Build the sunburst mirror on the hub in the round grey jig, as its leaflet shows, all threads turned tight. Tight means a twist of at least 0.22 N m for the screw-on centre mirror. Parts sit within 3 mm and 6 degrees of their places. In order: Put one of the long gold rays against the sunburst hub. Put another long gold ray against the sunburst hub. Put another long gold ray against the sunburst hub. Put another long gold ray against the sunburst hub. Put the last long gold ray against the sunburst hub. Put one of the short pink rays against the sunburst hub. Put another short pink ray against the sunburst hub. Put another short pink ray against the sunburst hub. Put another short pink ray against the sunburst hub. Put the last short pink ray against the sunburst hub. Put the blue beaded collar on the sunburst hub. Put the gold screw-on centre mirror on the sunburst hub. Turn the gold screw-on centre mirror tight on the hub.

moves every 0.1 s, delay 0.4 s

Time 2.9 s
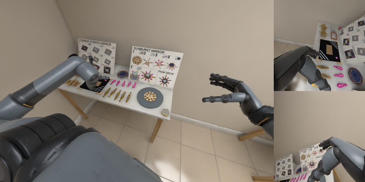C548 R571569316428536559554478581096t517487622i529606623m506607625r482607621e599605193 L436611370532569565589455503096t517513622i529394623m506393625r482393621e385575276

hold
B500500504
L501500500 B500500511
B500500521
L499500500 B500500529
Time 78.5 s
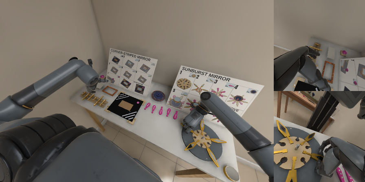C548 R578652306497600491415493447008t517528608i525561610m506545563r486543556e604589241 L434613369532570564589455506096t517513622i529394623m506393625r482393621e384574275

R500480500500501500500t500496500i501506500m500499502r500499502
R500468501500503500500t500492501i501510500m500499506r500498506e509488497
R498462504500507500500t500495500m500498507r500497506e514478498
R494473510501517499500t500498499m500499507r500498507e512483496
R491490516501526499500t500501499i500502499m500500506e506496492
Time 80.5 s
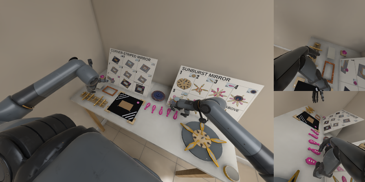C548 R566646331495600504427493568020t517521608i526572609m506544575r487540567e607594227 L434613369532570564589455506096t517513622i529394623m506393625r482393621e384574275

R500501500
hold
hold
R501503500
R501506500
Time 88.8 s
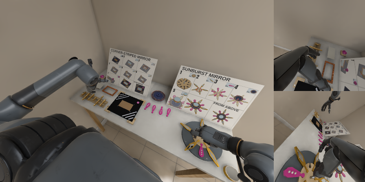C548 R578634292508594532425484564018t517522608i526570609m506544574r487540566e612574177 L434613369532570564589455506096t517513622i529394623m506393625r482393621e384574275

R477505548486499508500
R479506544480499509500
R482507540476498509500
R485509535476498508500
R489520524481499506500
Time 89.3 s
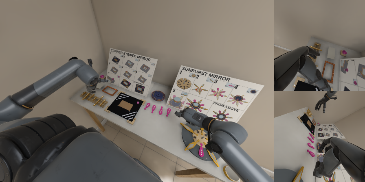C548 R565633318505590542426475562018t517522608i526570609m506544575r487540566e607597199 L434613369531570564589455506096t517513622i529394623m506393625r482393621e384574275

R493530514487500503500
R498528506
R500521501499500500500
R501512499
R500505500
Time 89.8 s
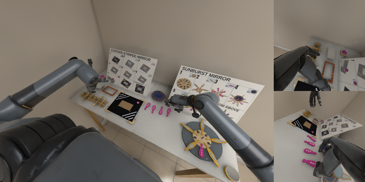C548 R556640336490599503427490567019t517522608i526570609m506544575r487540566e603595234 L434613369531571564589455506096t517513622i529394623m506393625r482393621e384574274

hold
hold
hold
R501504500
R501507500
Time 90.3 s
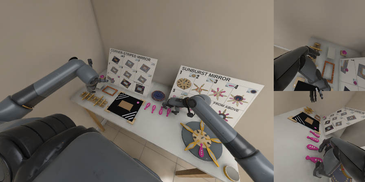C548 R555649338489599498427493568019t517522608i526570609m506544575r487540566e599597238 L434613369532570564589455506096t517513622i529394623m506393625r482393621e384574275

R501507500
R500506501
R500506501
R500506500
R500505500
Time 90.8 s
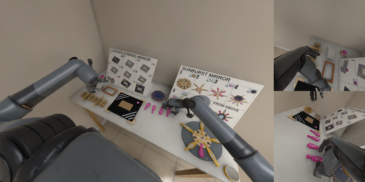C548 R555651338489599498427493568019t517522608i526570609m506544575r487540566e599598238 L434613369532570564589455506096t517513622i529394623m506393625r482393621e384574275

R500504500
hold
hold
hold
Rt500505500i500495500
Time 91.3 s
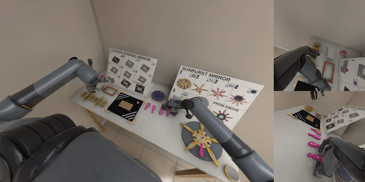C548 R555654339489599498427493568019t517522608i526570609m506544575r487540566e598599238 L434613369532570564589455506096t517513622i529394623m506393625r482393621e384574275

hold
Ri500495500
Ri500495500
Rt500502500i500495500
Rt500502500i500495500
R500501500t500503500i500495500
Rt500503500i500495500
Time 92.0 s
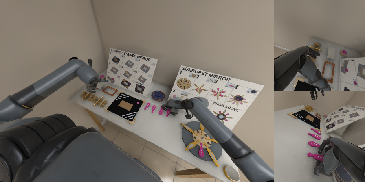C548 R555655339489599498427493568011t517526608i526565609m506544575r487540566e598599238 L434613369532570564589455506096t517513622i529394623m506393625r482393621e384574275

Rt500500499i500499499
Rt500502498i500497497m500500498r500500499
Rt501505497i500495496m500500497r500500497
hold
Rt501505498i500493497m500500497r500500497
Rm500500497r500500497
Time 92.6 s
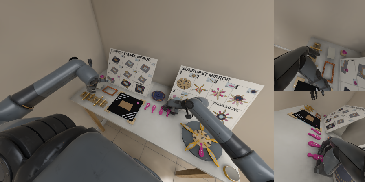C548 R555655339489599498427493568007t517528608i525559610m506544575r487540566e598599239 L434613369532570564589455506096t517513622i529394623m506393625r482393621e384574275

Rm500500497
Rm500500497r500500497
hold
R500495499t501505498m500500497r500500497
R500485499
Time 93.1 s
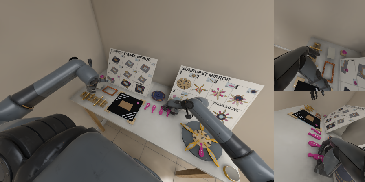C548 R555655339489599498427493568006t517529607i525560609m506544571r487540563e598599238 L434613369532570564589455506096t517513622i529394623m506393625r482393621e384574275

R501472499500501500500m500500497r500501498
R503460498
R513462491500504500500
R528475481500509500500m500501498r500501499
R540489472500513500500
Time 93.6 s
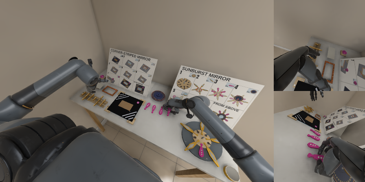C548 R555649338489599498427493568006t517529607i525560609m506544566r487541558e599597238 L434613369532570564589455506096t517513622i529394623m506393625r482393621e384574275

R544496468500515500500
R545500468500515500500
R545501468499515500500
R545500469499515500500
R545500469500515500500
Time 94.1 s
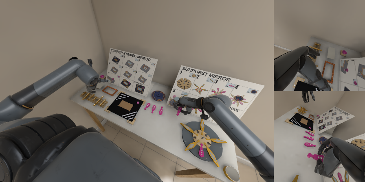C548 R569637329489599501439493579007t517529607i525560609m506545563r487542557e607594227 L434613369532570564589455506096t517513622i529394623m506393625r482393621e384574275

R545501469500515500500
R545501468499515500500
R538508473499513500500
R527521481500509500500
R516528490500505500500
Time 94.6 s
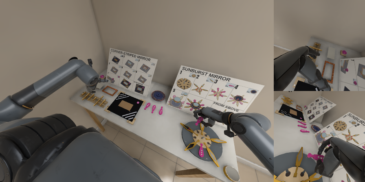C548 R593637312490599504464493593007t517529607i525560609m506545563r487542557e612590201 L434613369532570564589455506096t517513622i529394623m506393625r482393621e384574275

R506525496
R501517499
R500508500
hold
hold
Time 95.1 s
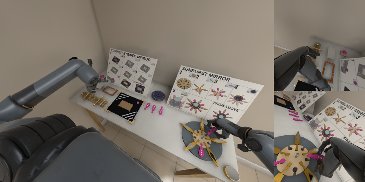C548 R609646301490599505481493598007t517529607i525560609m506545563r487542557e611587188 L434613369532570564589455506096t517513622i529394623m506393625r482393621e384574275

R500500500
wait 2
R500501501499501500500
R500503501497502500500
R501504501496502499500
R501504501497501499500
R500504501
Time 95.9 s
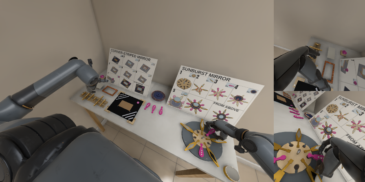C548 R609649301490599504482494598007t517529607i525560609m506545563r487542557e610589188 L434613369532570564589455506096t517513622i529394623m506393625r482393621e384574275

R500503500
R500503500
R500503500
R500503500
R500504500
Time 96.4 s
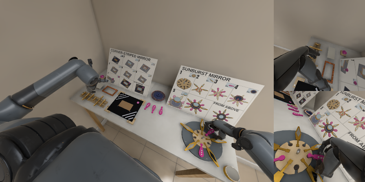C548 R609651302491600501483498599007t517529607i525560609m506545563r487542557e610590190 L434613369532570564589455506096t517513622i529394623m506393625r482393621e384574275

hold
hold
hold
hold
Rt502504499i500494497r500501500
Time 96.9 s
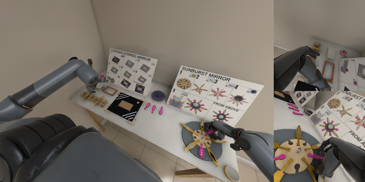C548 R609653302491600501483498599007t517529607i525560609m506545563r487542557e610591190 L434613369532570564589455506096t517513622i529394623m506393625r482393621e384574275

Rt501501500i500498499r500501500
R500500500t500499500i500501500r500499500
R500498500t500498500i500502500r500499500
R500490500t500497500i500502500
R500480500t500497500i500504500m500500501
R497468501502500499500t500492501i501509500m500499505r500499505
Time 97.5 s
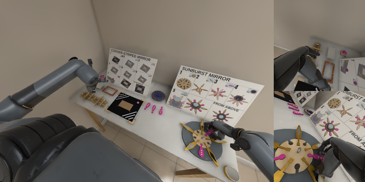C548 R609653302491600500483498599007t517529608i525560609m506545563r486543557e610591190 L434613369532570564589455506096t517513622i529394623m506393625r482393621e384574275

R492462503505498496500t500494500i501509500m500500506
R483470507512495491500m500500506r500499505
R474481511518493487500m500500506r500499506
R468490514521491487500t500501500m500500505
R465494516521489487500m500499504
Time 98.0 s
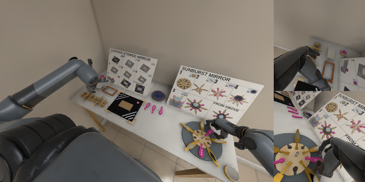C548 R609644302492600502483497599014t517524608i526565609m506545564r487541558e611587189 L434613369531570564589455506096t517513622i529394623m506393625r482393621e384574275

R463497517520489488500
R461497519518489490500
R460498521513488492500m500500501
R458500523509486494500
R457500525503485496500
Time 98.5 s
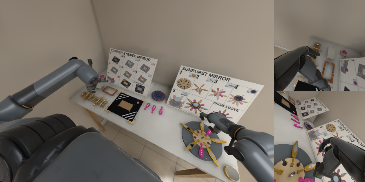C548 R594633310512592537464470588020t517521608i526571609m506544574r487540566e603596183 L434613369532570564589455506096t517513622i529394623m506393625r482393621e384574275

R457501526497485499500
R459502525491486500500e513494549
R461503525486487501500
R463504524482487503500
R467504523479488503500
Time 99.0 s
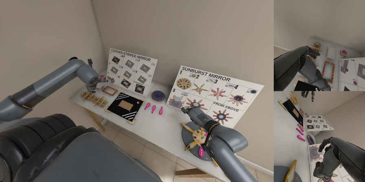C548 R571632323511583554440462570019t517521608i526571609m506544575r487540566e603602198 L434613369531570564589455506096t517513622i529394623m506393625r482393621e384574275

R469506522477488502500
R471509520477489502500
R479520514482492502500
R487530508489495501500
R495528503495498500500
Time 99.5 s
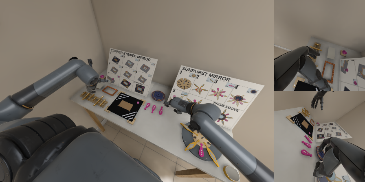C548 R550635336498596528424480562019t517521608i526571609m506544575r487540566e606594231 L434613369531570564589455506096t517513622i529394623m506393625r482393621e384574275

R499521500
R501512499
R500505499
R500501500
hold
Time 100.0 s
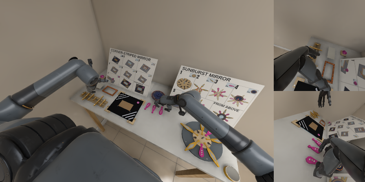C548 R542647340494600503418494557019t517521608i526571609m506544575r487540566e599593245 L435613369531571564589455506096t517513622i529394623m506393625r482393621e384574275

hold
R500503500
R500506500
R500506499500500501500
R500505499
R500505500
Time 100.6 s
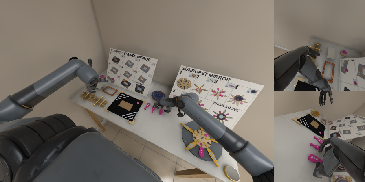C548 R542650340495600504418493557019t517521608i526571609m506544575r487540566e598594245 L434613369532570564589455506096t517513622i529394623m506393625r482393621e384574275

R500505500
R500505500
R500505500
hold
hold
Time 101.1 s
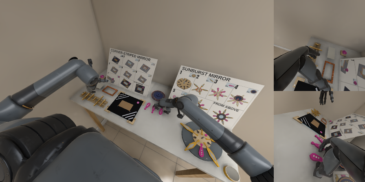C548 R542653340494600504418493557019t517521608i526571609m506544575r487540566e597595244 L434613369532570564589455506096t517513622i529394623m506393625r482393621e384574275

R500500500
hold
Rt501503500i500497500
Rt500505500i499495500
Ri499495500
Rt500503500i499495500
Ri499494500
Rt500501500i499494500
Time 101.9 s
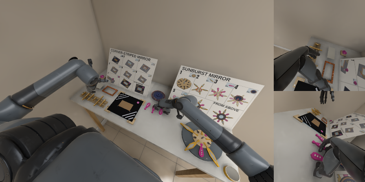C548 R542655340494600504418493557019t517522608i526571609m506544575r487540566e597596244 L434613369532570564589455506096t517513622i529394623m506393625r482393621e384574275

Rt500502500i499494500
Rt500503500i499494500
Rt500500499i500499499
Rt501502499i500497498m500500499
Rt501505498i500496497m500500497r500500497
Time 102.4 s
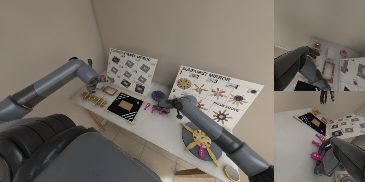C548 R542655340494600504418493557009t517527608i525561610m506544575r487540566e597596244 L434613369532570564589455506096t517513622i529394623m506393625r482393621e384574275

Rt501506498i500494497
Rm500500497r500500497
Rt501506498i500493497m500500497r500500497
Rm500500497r500500497
Rm500500497r500500497
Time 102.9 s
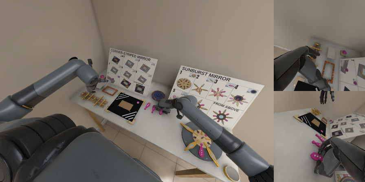C548 R542655340494600504418493557007t517528608i525559609m506544574r487540566e597596244 L434613369532570564589455506096t517513622i529394623m506393625r482393621e384574275

hold
R500499500t501506497m500500497r500501497
R500490500
R500478499
R501465497500502500500m500500497r500501499
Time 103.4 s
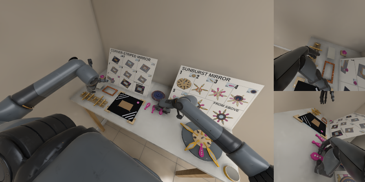C548 R542655340494600504418493557006t517528608i525559609m506544569r487540561e597596244 L434613369532570564589455506096t517513622i529394623m506393625r482393621e384574275

R504459494500505500500
R512468485499513499500
R519484475498521499500m500501499r500501499
R523494470499526500500
R524499468499527500500
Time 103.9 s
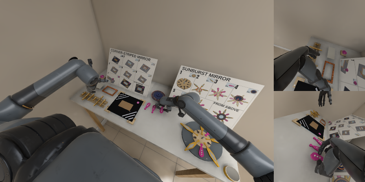C548 R542646339494600504419493558006t516529608i525559609m506544566r487541558e599593243 L434613369532570564589455506096t517513622i529394623m506393625r482393621e384574275

R524501468498528500500
R524501469498528499500
R524501469499528499500
R524502468499528499500
R524502467499528499500
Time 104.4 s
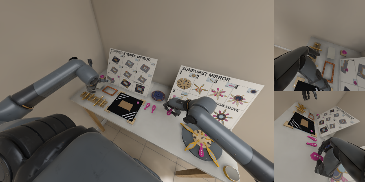C548 R553636325496600504451495587006t516529608i525559609m506545563r486542556e608595220 L434613369532570564589455506096t517513622i529394623m506393625r482393621e384574275

R524501468499527498500
R525502469499528498500
R524505470499527499500
R518516476499521499500
R512528484499514499500
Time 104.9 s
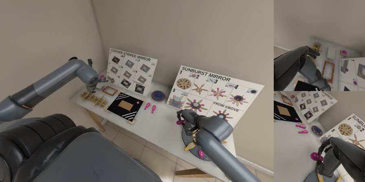C548 R566636308499600504502496600006t516529608i525559609m506545563r486542556e605600199 L434613369532570564589455506096t517513622i529394623m506393625r482393621e384574275

R506530492499507499500
R502523498
R500514500
R500506500
hold
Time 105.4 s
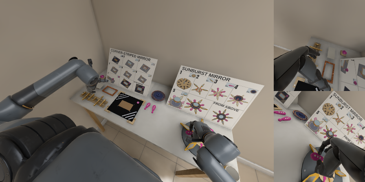C548 R576642296502600503538496592006t516529608i525559609m506545563r486542556e599603188 L434613369532570564589455506096t517513622i529394623m506393625r482393621e384574275

hold
hold
R501502500498501499500
R501503500497501498500
R500503501497501498500
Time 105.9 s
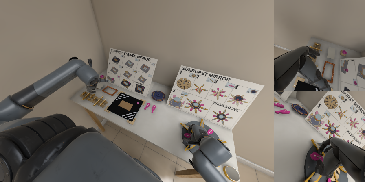C548 R576649295503600503540497592006t516529608i525559609m506545563r486542556e597605187 L434613369532570564589455506096t517513622i529394623m506393625r482393621e384574275

R500503500497501499500
R500502500
R500502500
R500503500
R500504500
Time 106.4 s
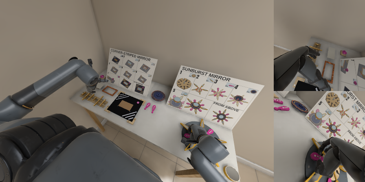C548 R577651295505600498541500591006t516529608i525559609m506545563r486542556e597606189 L434613369532570564589455506096t517513622i529394623m506393625r482393621e384574275

R500504500
R500503500
R500502500
hold
hold
